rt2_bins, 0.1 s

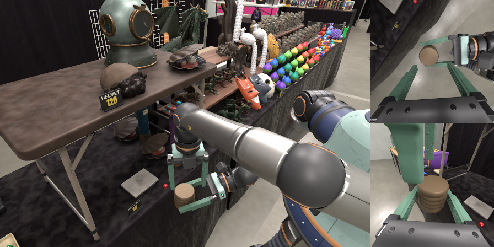R 481 -108 954, 96 15 -25, 14 -99 -4, 68. L 458 -96 1038, -1 1 -100, -100 -5 1, 80. Camera 501 352 1542, -6 -83 -55, -100 8 0

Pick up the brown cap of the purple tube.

0 128 130 129 128 128 129 70 130 126 125 128 129 135 0
